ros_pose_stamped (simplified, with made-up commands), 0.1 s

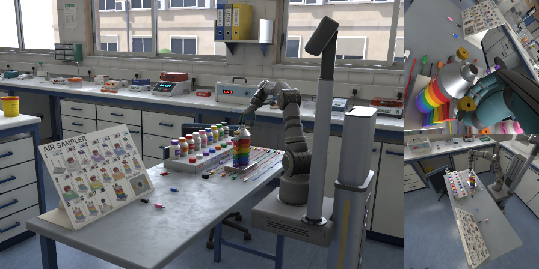R 388 -234 197, -1 0 -100, 58 81 0, 21, tips 13 22 104, 18 55 106, 3 56 105. Base. Camera -365 1462 606, 50 -83 -24, -86 -52 1
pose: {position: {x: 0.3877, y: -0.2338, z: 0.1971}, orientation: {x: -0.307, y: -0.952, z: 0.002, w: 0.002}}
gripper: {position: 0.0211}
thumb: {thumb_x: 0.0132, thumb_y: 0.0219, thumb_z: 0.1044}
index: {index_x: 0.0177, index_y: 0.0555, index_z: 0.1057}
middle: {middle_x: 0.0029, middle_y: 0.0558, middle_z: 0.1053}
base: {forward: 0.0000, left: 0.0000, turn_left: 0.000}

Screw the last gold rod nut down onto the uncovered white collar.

pose: {position: {x: 0.3883, y: -0.2334, z: 0.1971}, orientation: {x: -0.564, y: -0.826, z: 0.001, w: 0.002}}
gripper: {position: 0.0067}
thumb: {thumb_x: 0.0142, thumb_y: 0.0410, thumb_z: 0.0983}
index: {index_x: 0.0168, index_y: 0.0401, index_z: 0.1009}
middle: {middle_x: 0.0035, middle_y: 0.0501, middle_z: 0.1028}
base: {forward: 0.0000, left: -0.0001, turn_left: 0.000}
